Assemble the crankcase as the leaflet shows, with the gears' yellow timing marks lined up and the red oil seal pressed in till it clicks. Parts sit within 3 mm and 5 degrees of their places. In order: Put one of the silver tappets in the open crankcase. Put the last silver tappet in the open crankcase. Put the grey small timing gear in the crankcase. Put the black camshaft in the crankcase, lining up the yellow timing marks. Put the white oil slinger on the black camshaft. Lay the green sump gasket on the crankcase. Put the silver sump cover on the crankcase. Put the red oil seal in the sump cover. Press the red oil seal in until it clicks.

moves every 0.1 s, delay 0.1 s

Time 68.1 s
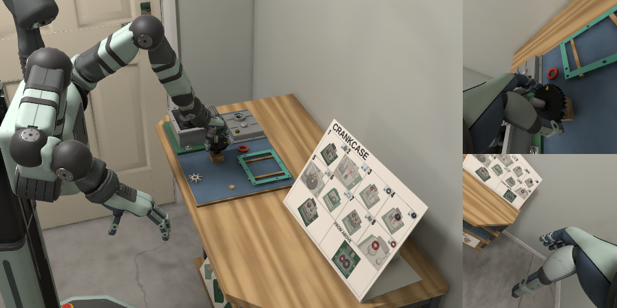C536 R455695462500600500600500506081t513490603i518589604m503590605r489590602e410638514 L488776652501600500436501423069t513500604i520419605m506418605r491466549e443665620

L498471501500493500500
L497467502500485500500
L496464505500475500500
L494465509500467500500t502480500r500499499
L489469515500464500500
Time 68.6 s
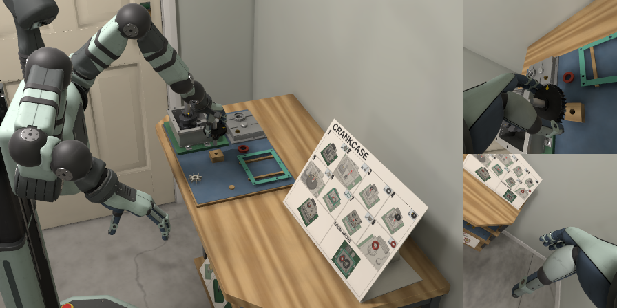C536 R455695462500600500600500506081t513490603i518589604m503590605r489590602e410638514 L487760652501600500454501411069t513500604i520420605m505418605r491465548e435656617

L485475520500462500500
L482483524500461500500
L481490526500462501500
L479495527500462501500
L478498528500462500500
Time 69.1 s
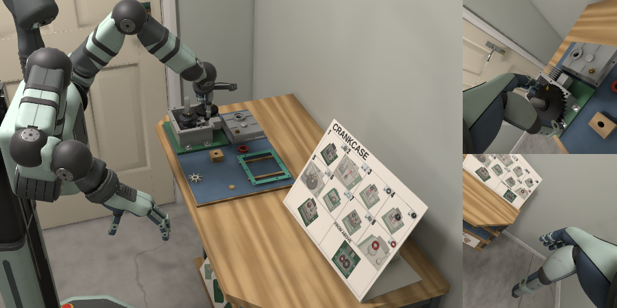C536 R455695462500600500600500506081t513490603i518589604m503590605r489590602e410638514 L480749663501600500522500403069t513500604i520420605m505418605r491464547e434655620

L478499529500462500500
L479503528500464500500
L480510525500467500500
L484515519500472501500
L491517511500480501500
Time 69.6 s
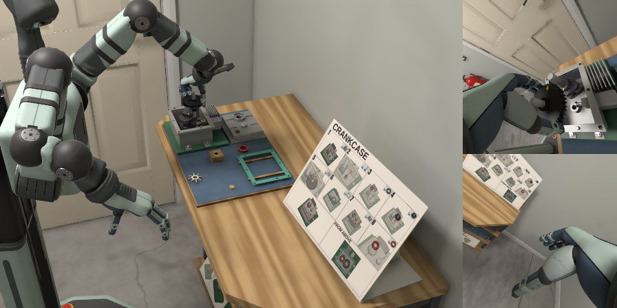C536 R455695462500600500600500506081t513490603i518589604m503590605r489590602e410638514 L469751677501600500579499438069t513500604i520420605m505418605r491464547e439660634

L496514504501488500500
hold
L499500499
hold
hold
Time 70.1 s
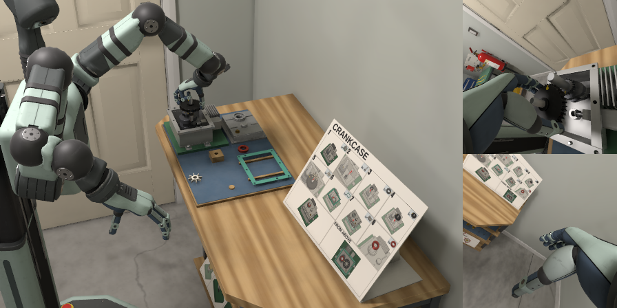C536 R456695462500600500600500506081t513490603i518589604m503590605r489590602e410638514 L467756680500600501590500456069t513500604i520420605m505418605r491464547e442665639

hold
L500509501500498500500
L500518501500496500500
L499522500
L499520500500499499500t500480500r500499500
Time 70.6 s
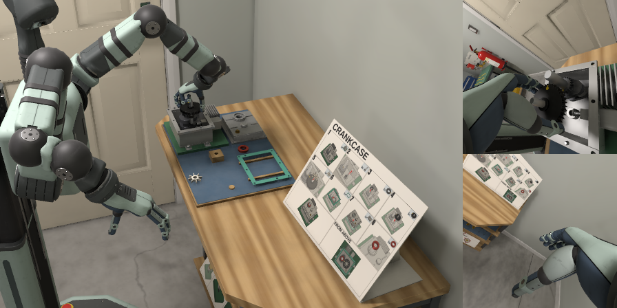C536 R455695462500600500600500506081t513490603i518589604m503590605r489590602e410638514 L467760680500600501591500458069t513500604i520420605m505418605r491464547e444668641

L499512500
hold
hold
hold
L499501500
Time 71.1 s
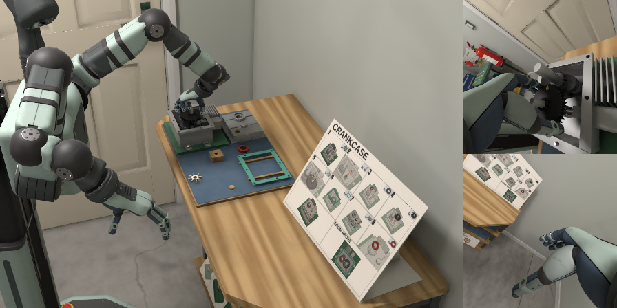C536 R455695462500600500600500506081t513490603i518589604m503590605r489590602e410638514 L467766680501600501591500459069t513500604i520420605m505418605r491463547e446671643

L499503501499499501500
L499504501
L498505500
L498506500
L498507500
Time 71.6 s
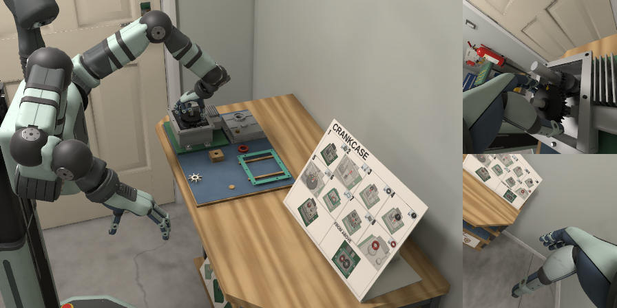C536 R456695462500600500600500506081t513490603i518589604m503590605r489590602e410638514 L467768680500600500592500460069t513500604i520420605m505418605r491463547e446673644

L499507500
L499507500
hold
hold
hold
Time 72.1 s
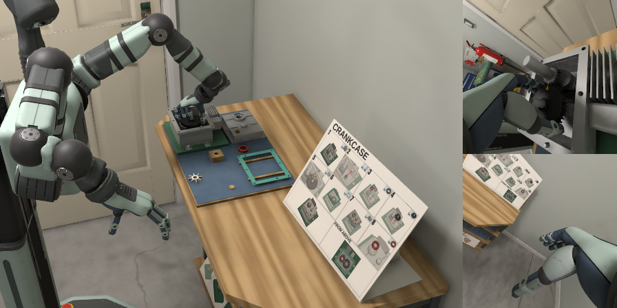C536 R455695462500600500600500506081t513490603i518589604m503590605r489590602e410638514 L467772680500600500592500460069t513500604i520420605m505418605r491463547e447675645

Lt500485500i499509501m500507500
Lt500495500i500503500m500502500
Lt500501500i500499500m500499500
L499500500
Li500499500m500499500
Lt500500501i500499500m500499500
Lt500502500i500497500m500497500
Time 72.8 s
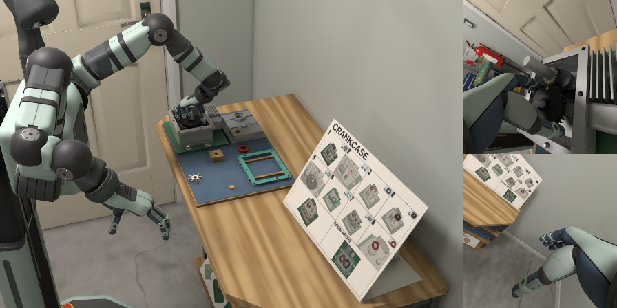C536 R455695462500600500600500506081t513490603i518589604m503590605r489590602e410638514 L467772680500600500592500460073t513503604i520418605m505417605r491463547e448675645

Lt500506499i500495500m500495500r500501502
Lt500504499i500497500m500497500r500502505
Lt500502500m500499500r500502505
Li499501500m500502500r500502505
Lr500501504
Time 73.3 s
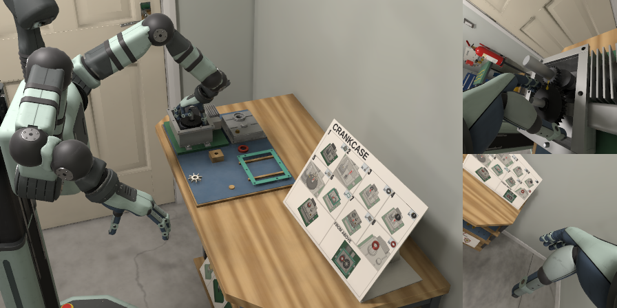C536 R455695462500600500600500506081t513490603i518589604m503590605r489590602e410638514 L467772680500600500592500460081t513507604i521413605m505413605r491465551e448675645

hold
Lr500500502
hold
L499497501
L499487501
L498477500
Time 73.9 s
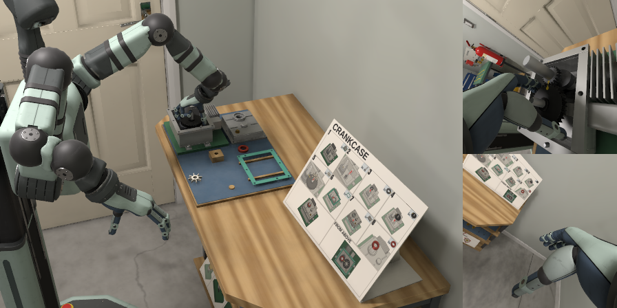C536 R455695462500600500600500506081t513490603i518589604m503590605r489590602e410638514 L467771680500600500592500460080t513507604i520414605m505414605r492466555e447675645

L498474500
L498476500
L499485500
hold
hold
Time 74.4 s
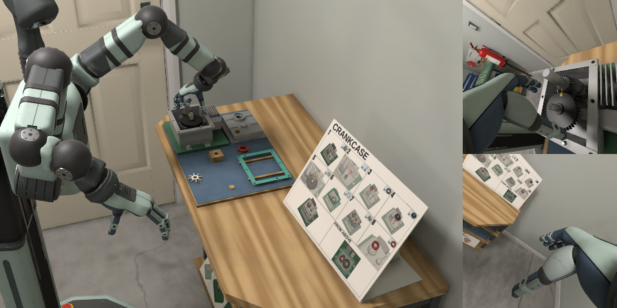C536 R455695462500600500600500506081t513490603i518589604m503590605r489590602e410638514 L467760680500600500592500460080t513507604i520414605m505414605r492466555e444668642

hold
L499502490500506500500t500497500i500504500m500502500
L500503477500514499500t500494500i500508500m500506500
L501504466500523499500t500491500m500509500
L501506460500531500500t500495500i500507500m500506500
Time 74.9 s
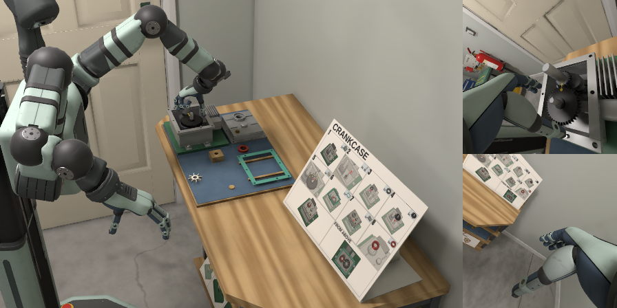C536 R456694462500600500600500506081t513490603i518589604m503590605r489590602e410638515 L467761675500600500587500451073t513504604i520419605m505417605r492466555e443667639

L502507457500536500500t500495500i500505500m500505500e494489462
L502507458500538499500t500495500i500505500
L502506460500538499500t500485500i500508501m500507500r500500498
L501506462500538500500t500499500i500500501m500502500r500499500
L501507463500539500500t500502500r500500501e491495474
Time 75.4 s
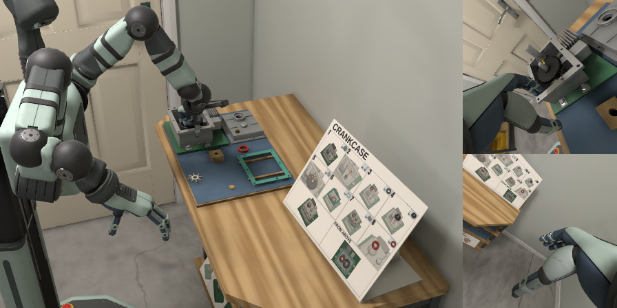C536 R455695461500600500600500506081t513490603i518589604m503590605r489590602e410638514 L469765653501600500540500408053t513493605i520428605m505426605r492466555e439660621

L501507462500539500500r500500501e494496486
L502509462499539500500e499500494
L503512462499538499500e504504497
L502521468499535499500e513514499
L501529476500532500500e521524503
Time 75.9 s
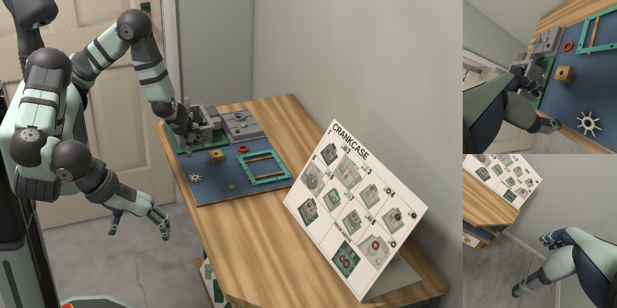C536 R455695462500600500600500506081t513490603i518589604m503590605r489590602e410638515 L470770632501600500469500405055t513494605i520426606m505426605r492466556e437660613

L500529486500524500500e521526504
L499523495499516499500e514520500
L499513500499508499500e507511500
hold
hold
